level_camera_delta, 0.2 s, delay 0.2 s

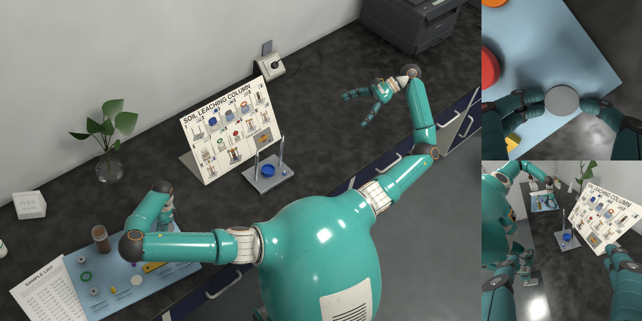R 458 1322 1393, -80 55 -25, -32 -4 95, 126, tips 0 -75 146, 12 74 147, -12 74 147. L -238 1640 1061, 0 100 0, 25 0 97, 46, tips 0 33 130, 12 -31 130, -12 -31 131. Base. Camera 2467, 2 76 65, 100 -2 0

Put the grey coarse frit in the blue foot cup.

R500500500 L500501501500500500480t500494500i500504499m500506500 B500500500
